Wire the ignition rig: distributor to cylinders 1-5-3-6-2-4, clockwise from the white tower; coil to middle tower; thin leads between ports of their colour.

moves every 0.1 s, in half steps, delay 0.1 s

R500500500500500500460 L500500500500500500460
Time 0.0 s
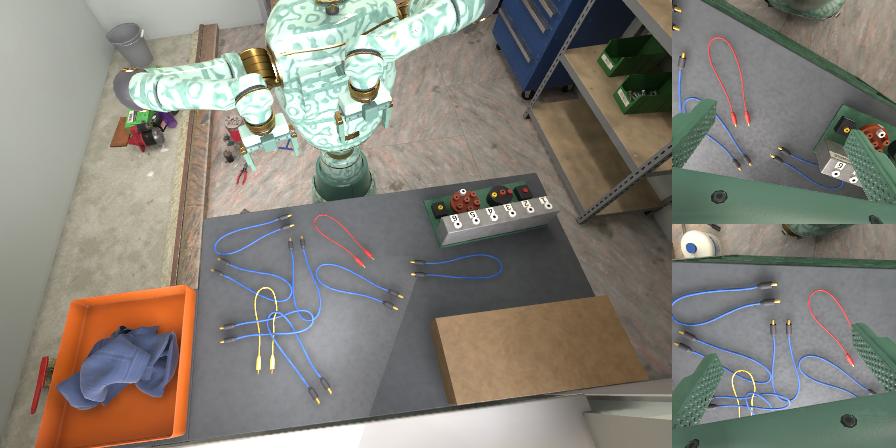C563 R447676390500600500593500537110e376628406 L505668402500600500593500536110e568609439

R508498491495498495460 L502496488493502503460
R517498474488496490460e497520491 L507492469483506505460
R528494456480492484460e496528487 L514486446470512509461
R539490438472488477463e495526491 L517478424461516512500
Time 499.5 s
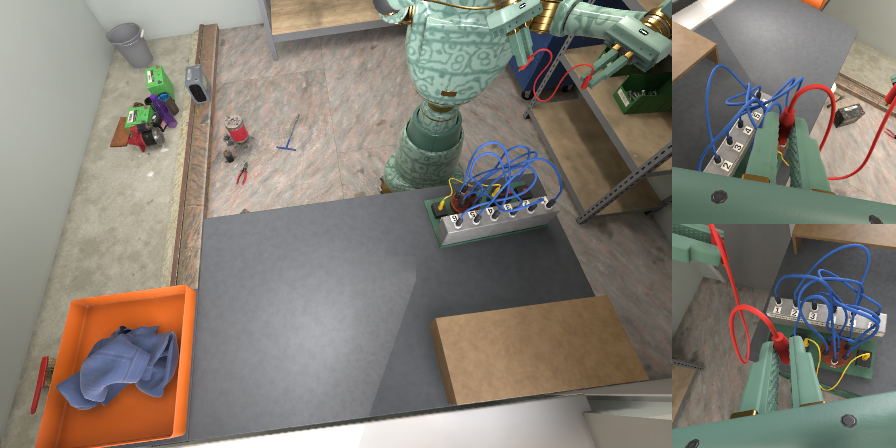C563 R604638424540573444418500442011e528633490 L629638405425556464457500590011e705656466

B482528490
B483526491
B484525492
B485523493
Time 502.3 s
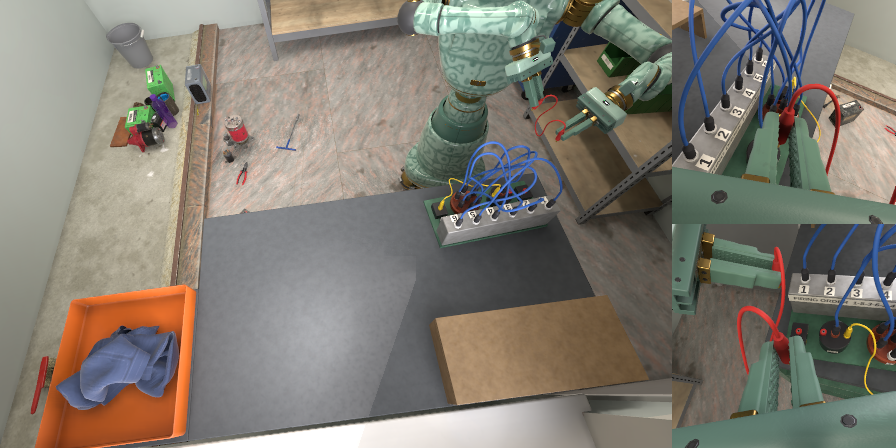C563 R628680428537570439415500448011e546655499 L636687406417545467463500593011e734684470

R502594486498500498500 L467612480497500508500
R504594487496500497500 L469614480497500508500
R504592489 L471610483497500508500
R504582490 L476596488497500506500
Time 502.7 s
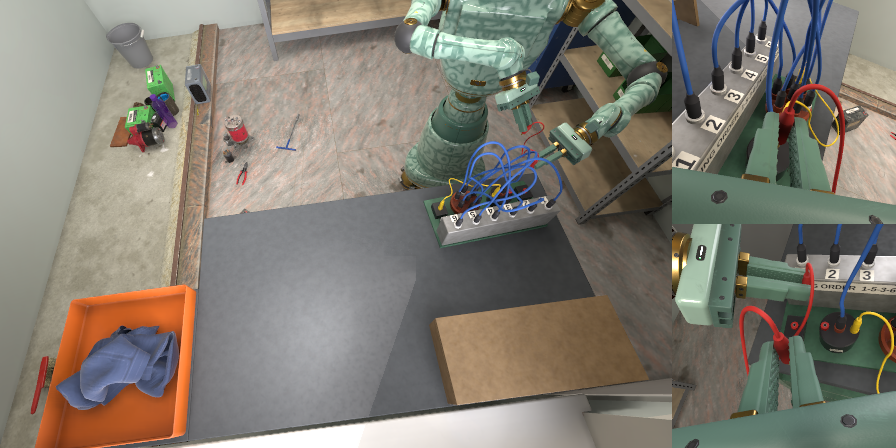C563 R629701425539568437415500448011e545668496 L629712401414539467464500593011e729698470

R501566494498500500500 L481578491497498504500
R500548498 L489556494
R500532500 L494538497
R500516500 L498520500
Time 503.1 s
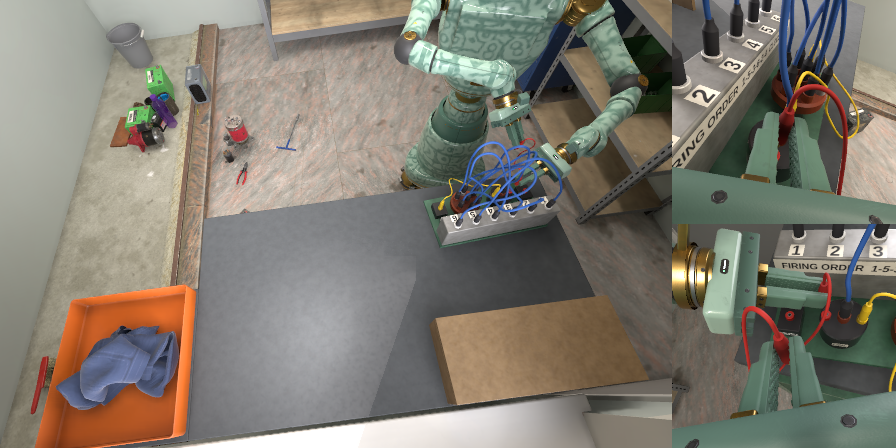C563 R629714423539567436415500448011e545678495 L625728399413536466463500593011e723708471

hold
hold
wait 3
L498502500
L496506499
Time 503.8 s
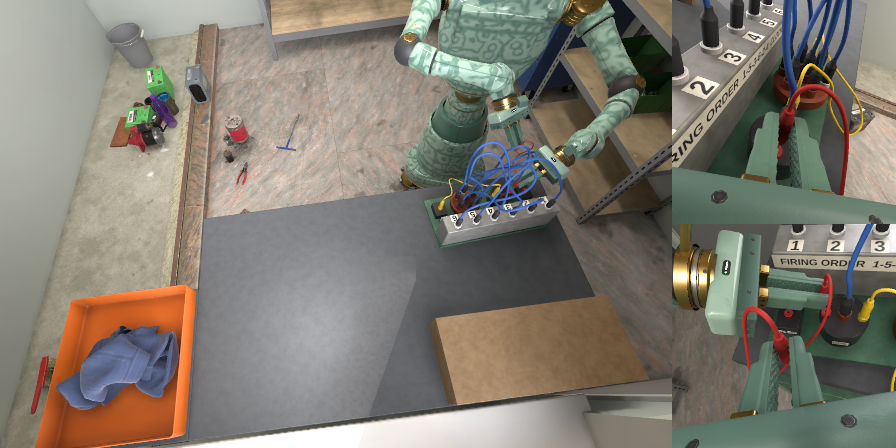C563 R629716423539567436415500448011e545679495 L625730399413536466463500593011e722710471

L496510499
L496510499
L498508500
L500508502
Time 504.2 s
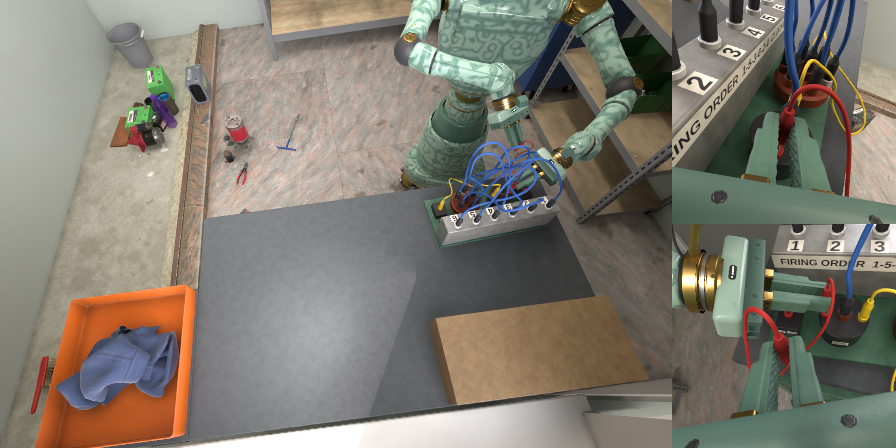C563 R629716423539567436415500448011e545679495 L624732398413536466463500593011e721711471

L500510502
L500510500
L500510500
L502512502
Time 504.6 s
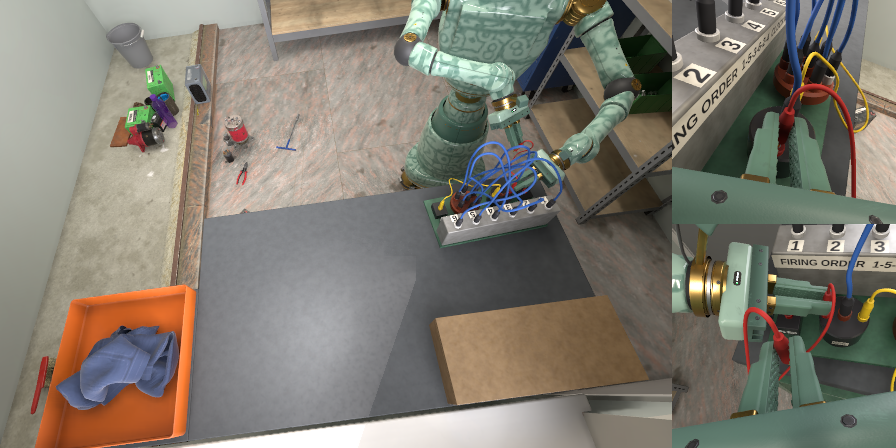C563 R629716423539567436415500448011e545679495 L624734398413536466463500593011e720712471

L502514502500500498500
L502518502
L502520502503500494500
L502524502
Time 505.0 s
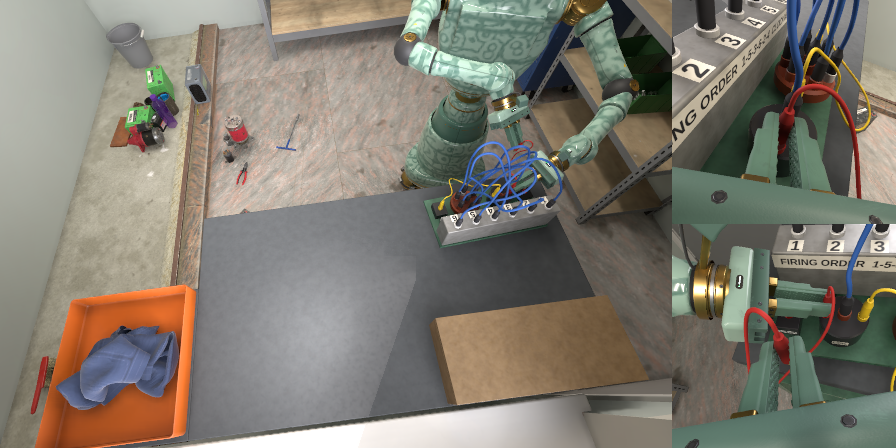C563 R629716423539567436415500448011e545679495 L624735398413535465463500593011e720713472

L502528502503502492500
L502532502505502493500
L504528503505500493500
L504534503506500491500
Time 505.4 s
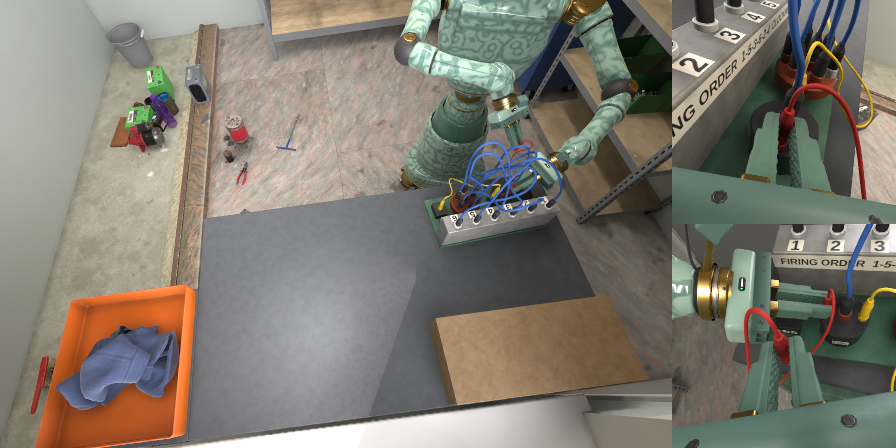C563 R629716423539567436415500448011e545679495 L624737398413536466463501593011e719713472

L504540503506500489500
L504544503
L501502496500500500500
hold
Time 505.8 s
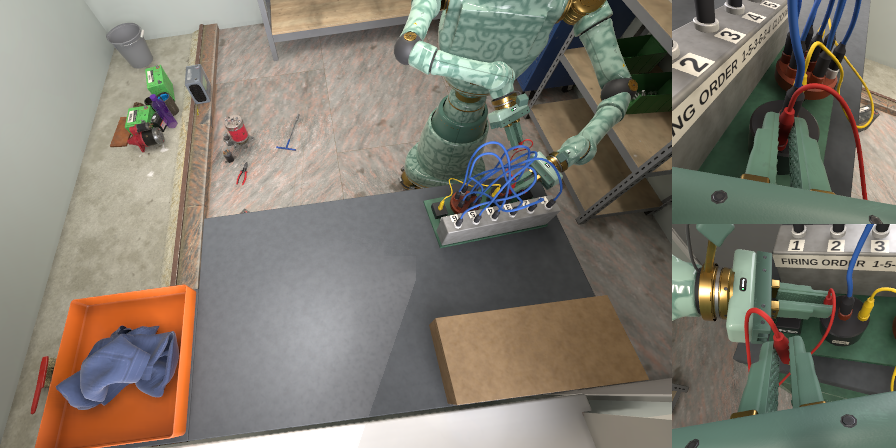C563 R629715424539567436415500448011e545679495 L624737398414536465463501593011e719714472

hold
hold
hold
hold
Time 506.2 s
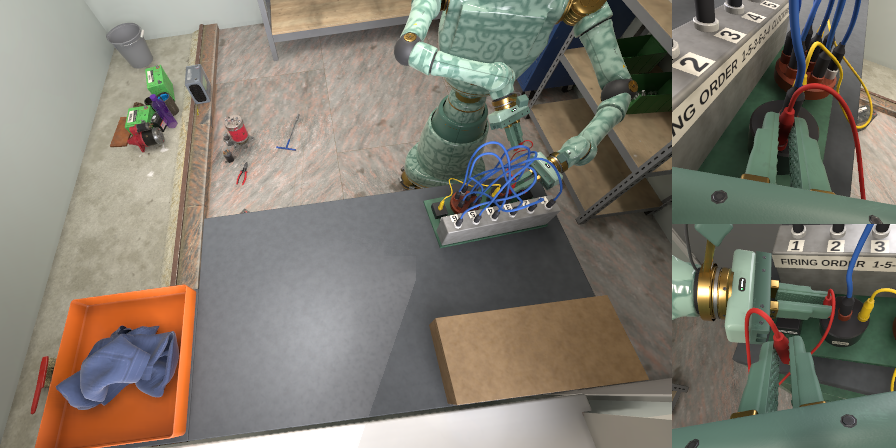C563 R629716423539567436415500448011e545679495 L624737398413536466463501593011e719714472

L500500498
L500498498498500502500
hold
hold
L499496496500498500500
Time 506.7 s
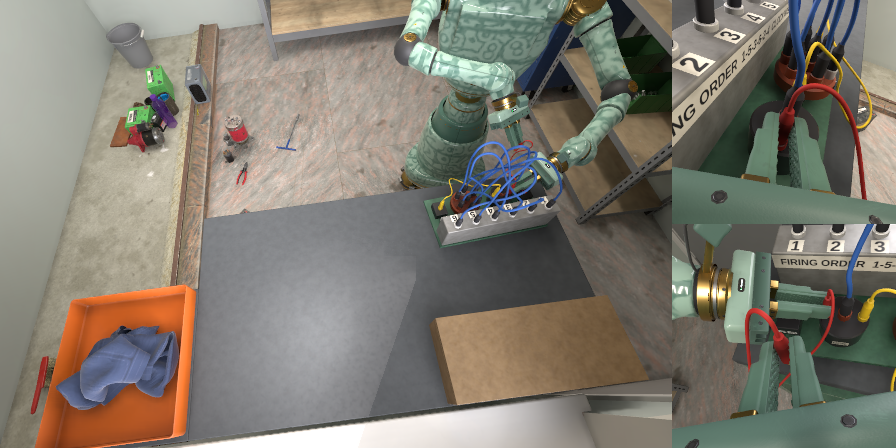C563 R629716423539567436415500448011e545679495 L624737398413535466464501593011e719714472

hold
hold
L500500500500500500500
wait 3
L500500500500500500510
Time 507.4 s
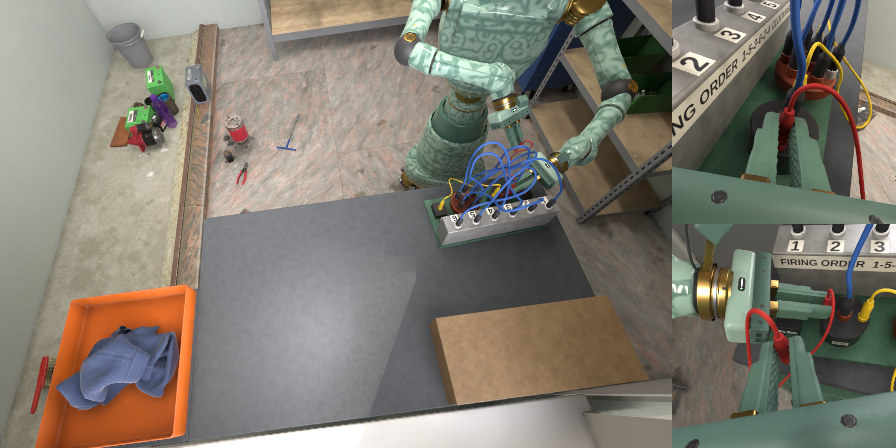C563 R629716423539567436415500448011e545679495 L624737398413536466464500593011e719714472

L500500500500500500507
hold
hold
hold
